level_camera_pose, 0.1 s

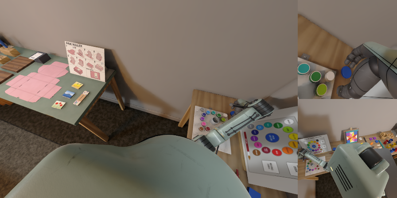R 609 676 352, 8 99 -7, 56 1 83, 66, tips 19 13 148, 31 99 150, 8 99 150, -13 48 80. Base. Camera 765, 0 82 57, 100 0 0
R652669338508599493556501583066t500500500i500500500m500500500r500500500 B500500500

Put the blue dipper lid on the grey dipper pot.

R660671341505600497552500585066
